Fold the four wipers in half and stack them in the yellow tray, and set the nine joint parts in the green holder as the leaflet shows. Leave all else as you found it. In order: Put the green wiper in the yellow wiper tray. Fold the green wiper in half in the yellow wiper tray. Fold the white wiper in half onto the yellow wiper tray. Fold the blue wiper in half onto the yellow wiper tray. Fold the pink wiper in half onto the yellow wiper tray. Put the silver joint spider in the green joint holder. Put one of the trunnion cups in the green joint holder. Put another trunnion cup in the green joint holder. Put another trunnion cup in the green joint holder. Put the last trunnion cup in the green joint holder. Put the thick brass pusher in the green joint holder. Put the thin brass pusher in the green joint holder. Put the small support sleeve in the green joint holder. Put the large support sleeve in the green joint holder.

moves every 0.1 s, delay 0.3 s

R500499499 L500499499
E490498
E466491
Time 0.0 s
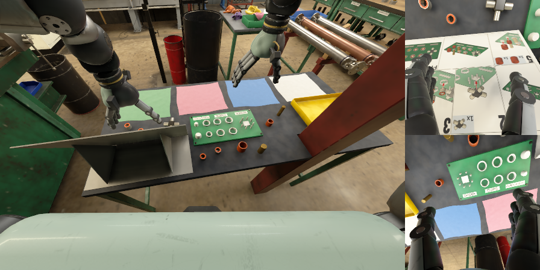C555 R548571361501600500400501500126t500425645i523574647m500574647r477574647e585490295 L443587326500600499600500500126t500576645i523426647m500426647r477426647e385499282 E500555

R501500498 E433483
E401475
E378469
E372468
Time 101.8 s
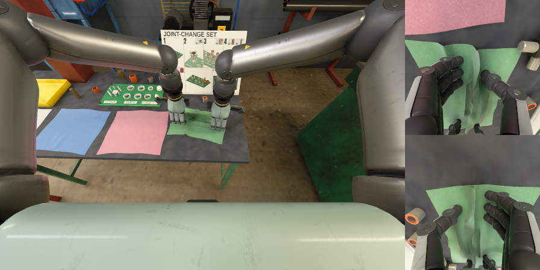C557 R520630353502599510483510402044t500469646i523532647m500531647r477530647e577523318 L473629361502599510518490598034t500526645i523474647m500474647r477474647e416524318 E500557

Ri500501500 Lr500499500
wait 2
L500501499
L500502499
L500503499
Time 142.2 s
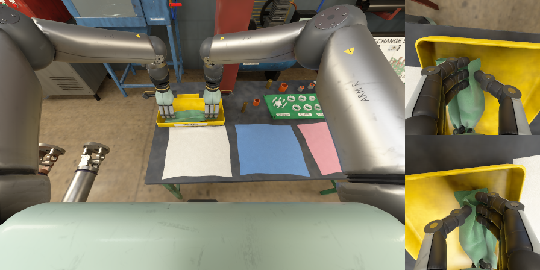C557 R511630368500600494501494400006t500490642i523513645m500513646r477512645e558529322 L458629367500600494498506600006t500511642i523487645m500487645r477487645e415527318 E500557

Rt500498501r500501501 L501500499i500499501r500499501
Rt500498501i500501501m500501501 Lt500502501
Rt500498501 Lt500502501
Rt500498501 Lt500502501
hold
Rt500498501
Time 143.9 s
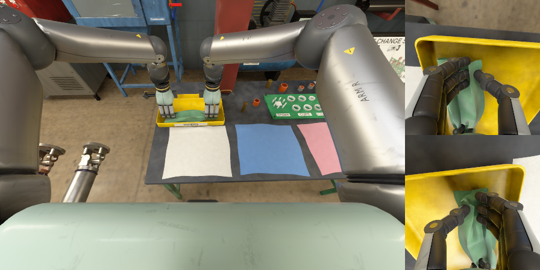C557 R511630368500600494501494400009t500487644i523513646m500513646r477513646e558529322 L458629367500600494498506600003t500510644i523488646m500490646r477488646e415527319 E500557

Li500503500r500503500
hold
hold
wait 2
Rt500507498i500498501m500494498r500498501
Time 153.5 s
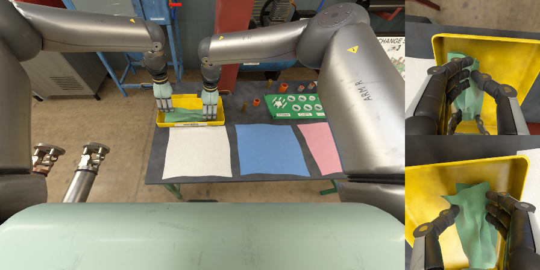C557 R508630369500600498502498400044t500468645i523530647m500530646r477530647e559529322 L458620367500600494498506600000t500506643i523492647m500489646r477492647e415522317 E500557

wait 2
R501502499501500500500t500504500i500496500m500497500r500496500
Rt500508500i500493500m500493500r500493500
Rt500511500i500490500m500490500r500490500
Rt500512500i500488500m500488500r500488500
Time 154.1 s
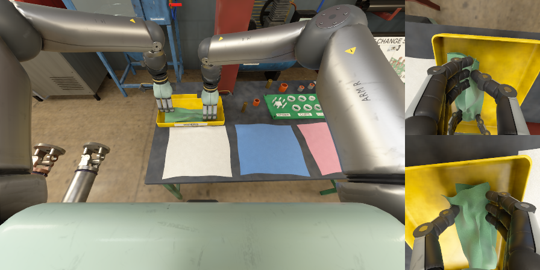C557 R508630369500600498502498400044t500468645i523530647m500530647r477530647e559529322 L458620367500600494498506600000t500506643i523492647m500489646r477492647e415522317 E500557

Rt500503499i500499500m500499500r500499500
R500502499t500507498i500497499m500497499r500497499
Rt500511497i500495499m500495499r500495499
Rt500512496i500494499m500494499r500493498
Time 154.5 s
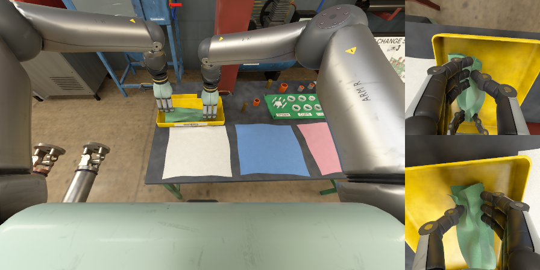C557 R508630369500600499502499400023t500479645i523520646m500520646r477520647e559529322 L458620367500600494498506600000t500506643i523492647m500489646r477492647e415522317 E500557

Rt500509497
Rt500506498i500496500m500496500r500496499
Ri500497500r500497500
hold
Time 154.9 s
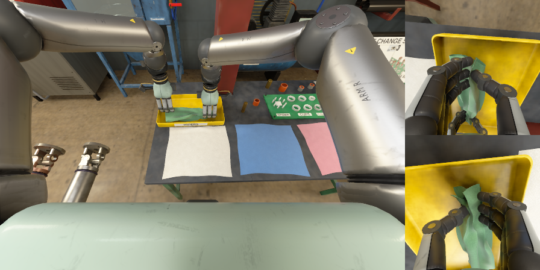C557 R508631369500600499502499400011t500487642i523516645m500516645r477516645e559529322 L458620367500600494498506600000t500506643i523492647m500489646r477492647e415522317 E500557

Rt500503500i500498500m500498500r500497500
hold
Rt500501500
Rr500500501
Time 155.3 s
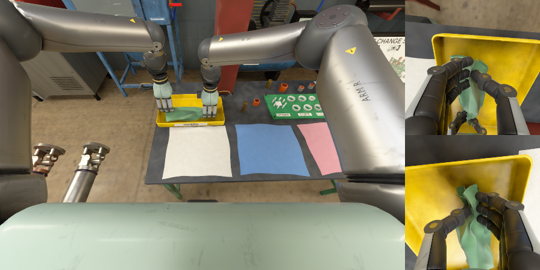C557 R508631369500600499502499400006t500490642i523513645m500513645r477513645e559529322 L458619367500600494498506600000t500506643i523492647m500489646r477492647e415522317 E500557

Rt500498501i500500501m500500501
R501500499t500497502i500501501r500501501
R501498499t500497502m500501501
R501496499
R500494499
R500494499
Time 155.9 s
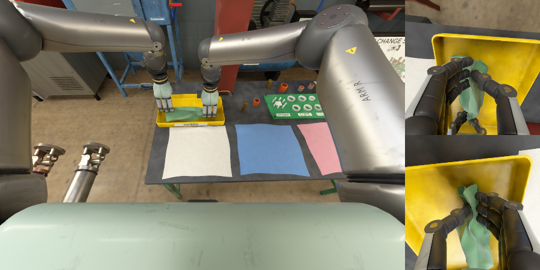C557 R508630369500600499502499400007t500489643i523513646m500513646r477513646e559529322 L458619367500600494498506600000t500506643i523492647m500489646r477492647e415522317 E500557

Rt500499500
hold
hold
hold
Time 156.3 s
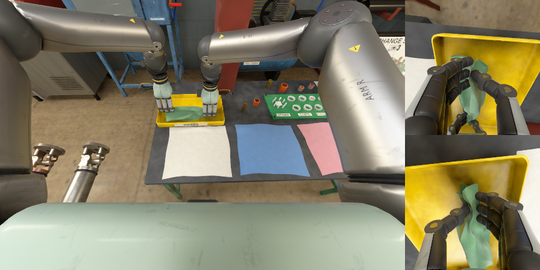C557 R508629369500600499502499400009t500487644i523513646m500514646r477513646e559528322 L458619367500600494498506600000t500506643i523492647m500489646r477492647e415522316 E500557

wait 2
R500499500
hold
R501500499
hold
Rr500501500
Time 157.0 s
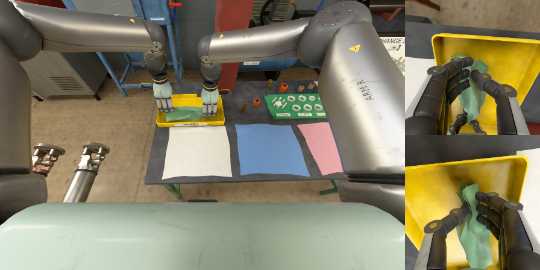C557 R508629369500600499502499400010t500487644i523513646m500514646r477513646e559528322 L458619367500600494498506600000t500506643i523492647m500489646r477492647e415522316 E500557

hold
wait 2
Rt500502500i500499500m500499500r500499500
Rt500505498i500498499m500497499r500497499
Rt500507497i500496499m500496499r500496499
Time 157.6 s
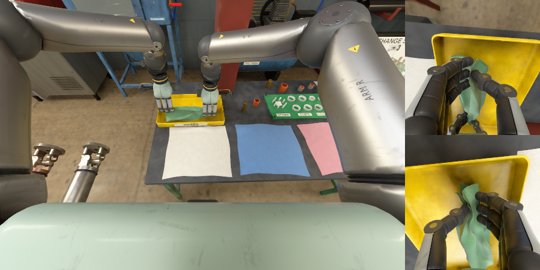C557 R508629369500600499502499400010t500487644i523513646m500514646r477514646e559528322 L458620367500600494498506600000t500506643i523492647m500489646r477492647e415522316 E500557

hold
hold
Rr500498500
Rm500497500
Rt500503500
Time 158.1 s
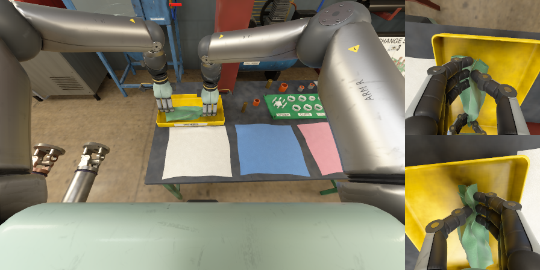C557 R508629369500600499502499400003t500491642i523510645m500512646r477511645e559528322 L458619367500600494498506600000t500506643i523492647m500489646r477492647e415522316 E500557

hold
Ri500499500m500497499r500499500
Rt500504499i500498500m500496499r500498500
R500498499
R500495499r500498499 L500499499501499500500
R501492498t500504498i500498499m500495498r500498499 L500498499
R501489498 L500497499502500500500
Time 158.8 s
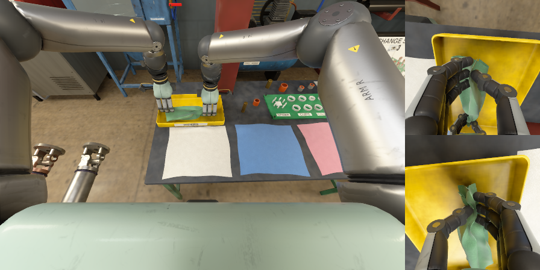C557 R508629369500600499502499400002t500492643i523510645m500512647r477509646e559528322 L458620367500600494498506600000t500506643i523492647m500489646r477492647e415522316 E500557

R501487498 L501496499503500500500
R501487498501499500500i500498500 L500496498503500500500
R501487498 L500496498502500500500
R501487499 L500495499502500500500
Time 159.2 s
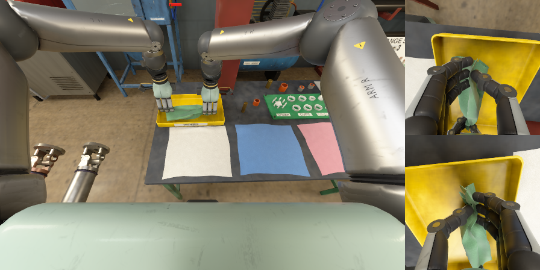C557 R508625369500600499502499400001t500493643i523509645m500512647r477508645e559526321 L458619367500600497498503600000t500506643i523492647m500489646r477492647e413521316 E500557

R501487499 L500494499
R501487499 L500494499
R501487498 L500493499
R501487499 L500492499
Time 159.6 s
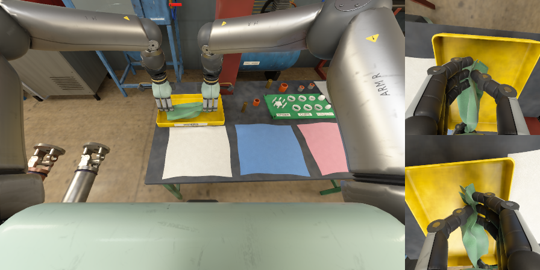C557 R508620369500600500503500400001t500493643i523508646m500512647r477508645e560523320 L458617367500600499498501600000t500506643i523492647m500489646r477492647e412520315 E500557

R501487499 L500491499
R501487499 L500490499
R501487499 L500488499
R501486499 L500487499
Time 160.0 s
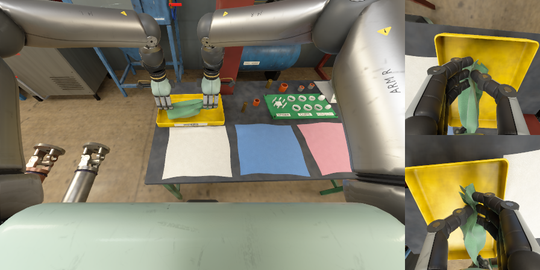C557 R509614369500600500503500400001t500493643i523508646m500512647r477508645e560519319 L457614367500600500498500600000t500506643i523492647m500489646r477492647e411519314 E500557

R501487498 L500487499
R502487498 L500487499
R502487499 L500486499
R501488499 L500487499
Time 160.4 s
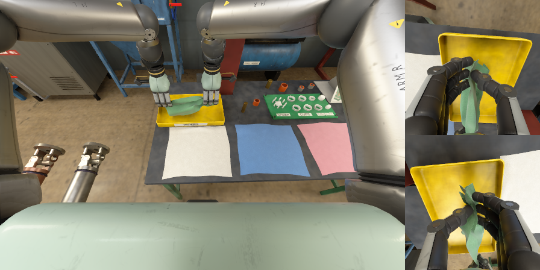C557 R509609369500600500503500400001t500493643i523508646m500512647r477508645e560517318 L457610367500600500498500600000t500506643i523492647m500489646r477492647e411517313 E500557

R501490499 L500489498
R501493499 L500491498
R501495499 L500493499
hold
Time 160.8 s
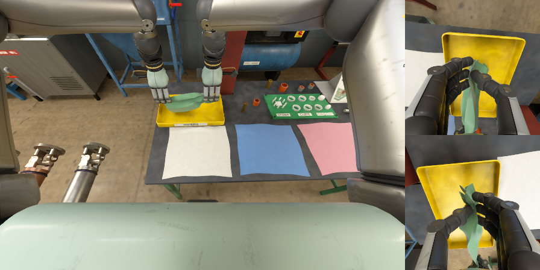C557 R509603369500600500503500400001t500493643i523508646m500512647r477508645e561514317 L457604367500600500498500600000t500506643i523492647m500489646r477492647e411514312 E500557

hold
hold
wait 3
R501494498501500501500 L501492498502500500500e503494498
R501488497501500503500 L502483497
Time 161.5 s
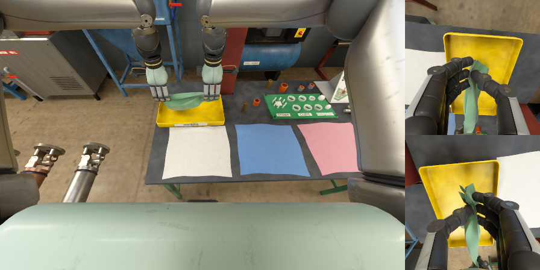C557 R509602369500600500503500400001t500493643i523508646m500512647r477508645e560513317 L457602367500600499498501600000t500506643i523492647m500489646r477492647e411513312 E500557

R502482495502500504500 L503472496503500501500
R502478495502500504500 L504466496505500501500e504476488
R503475496502500505500 L504462496505500500500e503473485
R502475495502500505500 L504462495504500500500e502479487
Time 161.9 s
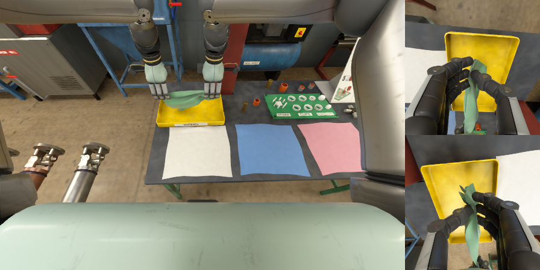C557 R509599368498600501503501400001t500493643i523508646m500512647r477508645e563512316 L457598367500600502498498600000t500506643i523492647m500489646r477492647e411510310 E500557

R502477495502500504500 L504464496504500500500e503481487
R501476496502499504500 L504464496505500500500e506477484
R502476496502499505500 L504463496505500500500e507477483
R502476495502500505500 L504463495504500500500
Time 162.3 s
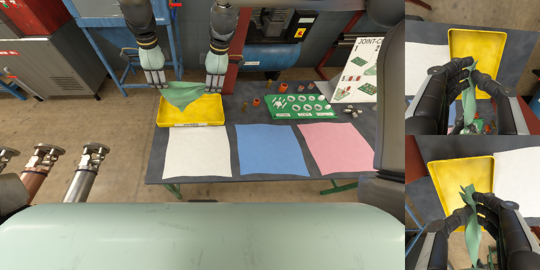C557 R510588367490599505503505400001t500493643i523508646m500512647r477508645e571507312 L459580366500600510498490600000t500506643i523492647m500489646r477492647e411498302 E500557

R502475495502500505500e511490491 L504463495504500501500
R501476496502500505500 L504464496504500501500e508482485
R501476496502500505500 L503463496505500500500e510479481
R502476495502500504500 L504463496505500500500e509482482
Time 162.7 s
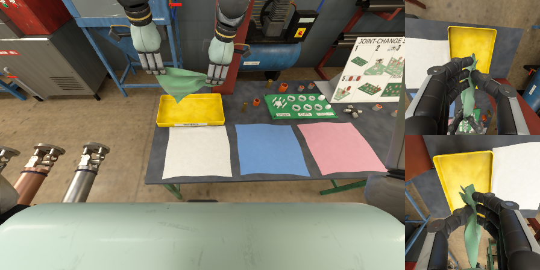C557 R510577365483598508503508400001t500493643i523508646m500512647r477507645e577502308 L460564364499599516498484599000t500506643i523492647m500489646r477492647e413489295 E500557

R502476495502500504500 L503463495505500500500e508486485
R501476496502499505500 L503464496504500500500
R501478496502499505500 L503467496504500500500
R502481497502500504500 L503471497504500501500
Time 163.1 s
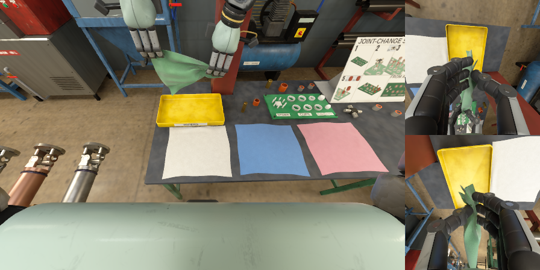C557 R510567364477597511502512401001t500493643i523508646m500512647r477507645e582499305 L462548363499597524498476597000t500506643i523492647m500489646r477492647e416480286 E500557

R501484497501500503500 L502477497503500501500
R500489497501500502500 L502484497502500500500
R500494498 L500491498
hold
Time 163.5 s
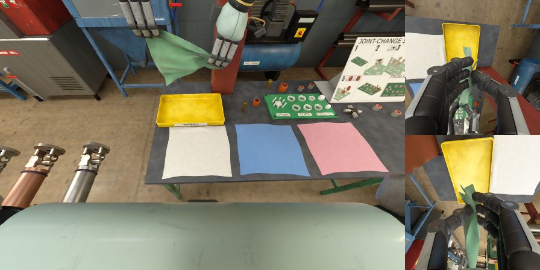C557 R511560363471595513502515401001t500493643i523508646m500512646r477507645e586498302 L463537362499596529498471596000t500506643i523492647m500489646r477492647e418477282 E500557

hold
hold
hold
hold
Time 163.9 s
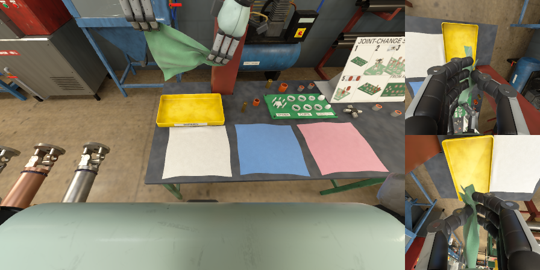C557 R511557363470594514502515401001t500493643i523508646m500512646r477507645e587497301 L463534362499595530498470595000t500506643i523492647m500489646r477492647e419476281 E500557

hold
hold
Rt500502499i500501500m500497499r500501500 L500499499
R501500499t500490501i500511501m500507500r500511501
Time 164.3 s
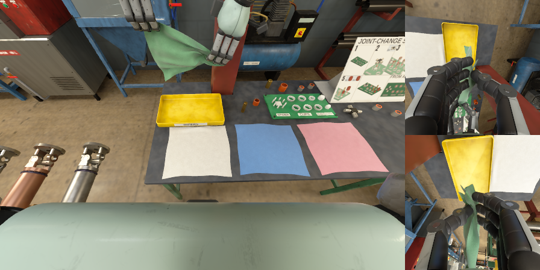C557 R511557363470594514502515401001t500493643i523508646m500512646r477507645e587497301 L463534362499595530498470595000t500506643i523492647m500489646r477492647e419476281 E500557

Rt500477502i500519501m500518500r500519501
R501500499t500474502i500519501m500519500r500519501
R501500499i500517500m500516500r500517501
Ri500510500
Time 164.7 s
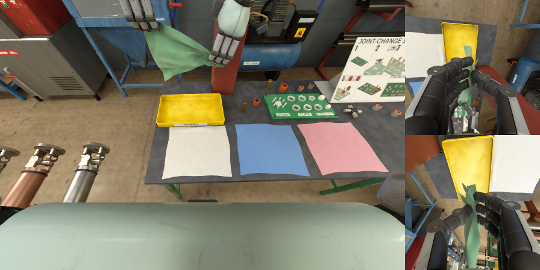C557 R511558363470594514502515401014t500486644i523516646m500517646r477516646e587497301 L463534362499595530498470595000t500506643i523492647m500489646r477492647e419476281 E500557

R501500499500499499500
Rr500503500
R500500499500500500500
hold
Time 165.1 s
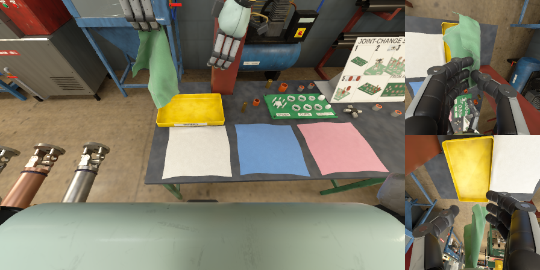C557 R511558363470594514502515401047t500467645i523532647m500532647r477531647e587498301 L463534362499595530498470595000t500506643i523492647m500489646r477492647e419476281 E500557

R500499498
hold
hold
hold
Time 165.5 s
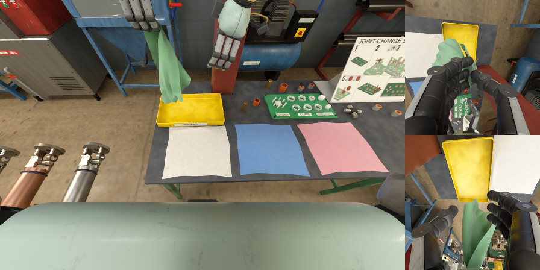C557 R511558363470594514502515401050t500466645i523533647m500533647r477533647e587497301 L463534362499595530498470595000t500506643i523492647m500489646r477492647e419476281 E500557

hold
R499499499
hold
hold
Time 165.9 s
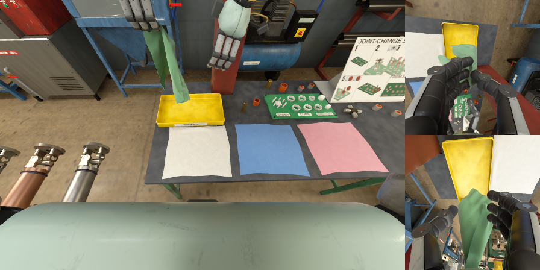C557 R511558363470594514502515401050t500466645i523533647m500533647r477533647e587497301 L463534362499595530498470595000t500506643i523492647m500489646r477492647e419476281 E500557

hold
hold
hold
hold
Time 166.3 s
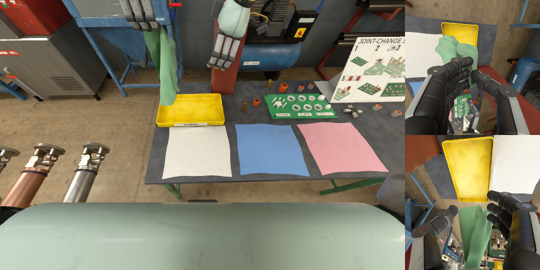C557 R511558363470594514502515401050t500466645i523533647m500533647r477533647e587497301 L463534362499595530498470595000t500506643i523492647m500489646r477492647e419476281 E500557

E501498
E505482
E513455
E520431
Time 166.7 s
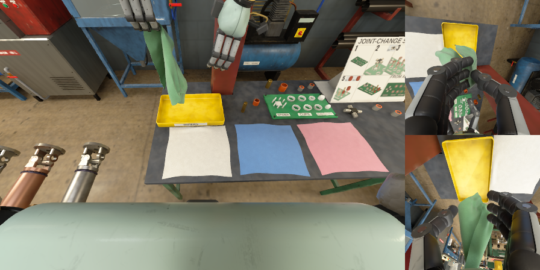C557 R511558363470594514502515401050t500466645i523533647m500533647r477533647e587497301 L463534362499595530498470595000t500506643i523492647m500489646r477492647e419476281 E500557

E521424
E516442
hold
hold
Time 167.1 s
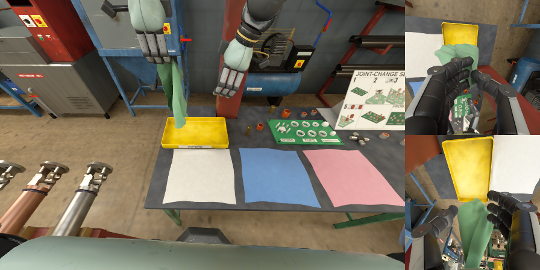C546 R518561360471594515497515401050t500466645i523533647m500533647r477533647e590501294 L470537361501595530503470595000t500506643i523492647m500489646r477492647e422479282 E503546

hold
hold
hold
hold
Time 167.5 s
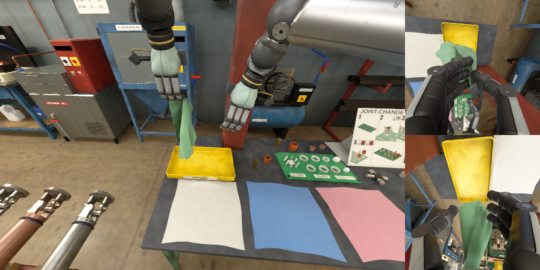C537 R524565357472594516493515401050t500466645i523533647m500533647r477533647e593504288 L475540360502595530507470595000t500506643i523492647m500489646r477492647e424482284 E506537

hold
hold
hold
hold
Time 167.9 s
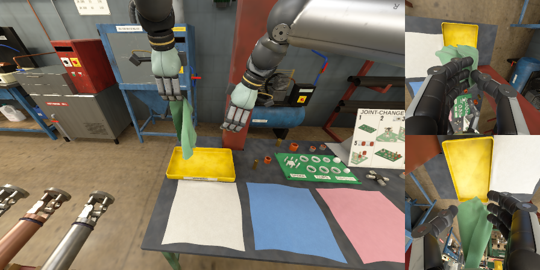C537 R524565357472594516493515401050t500466645i523533647m500533647r477533647e593504288 L476540360502595530507470595000t500506643i523492647m500489646r477492647e424482284 E506537

hold
hold
hold
hold
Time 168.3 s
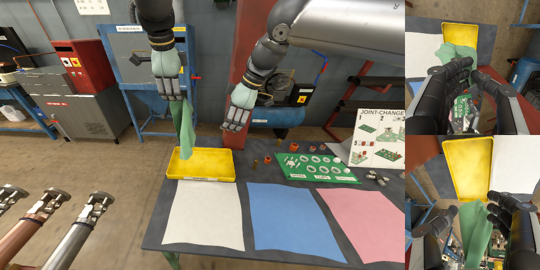C537 R524565357472594516493515401050t500466645i523533647m500533647r477533647e593504288 L476540360502595530507470595000t500506643i523492647m500489646r477492647e424482284 E506537

hold
hold
hold
hold
